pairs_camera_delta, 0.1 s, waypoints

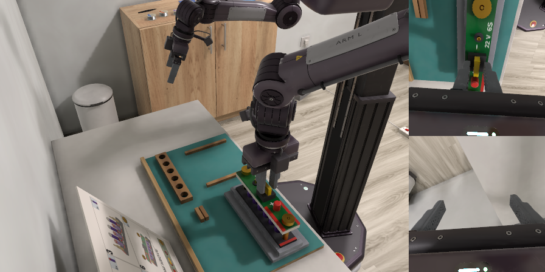R -116 -222 1213, -34 77 54, 11 60 -79, 110. L 142 111 800, 4 79 62, 90 -29 32, 22. Base. Camera 717, -3 -79 -61

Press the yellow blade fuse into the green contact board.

R: position x=+0 y=+0 z=+0 rotation rx=+0.4 ry=+0.2 rz=-0.5 | L: position x=-1 y=-21 z=-17 rotation rx=+0.1 ry=-0.5 rz=-0.1 grip=+40 | base forward=+0 left=+0 turn_left=+0.0
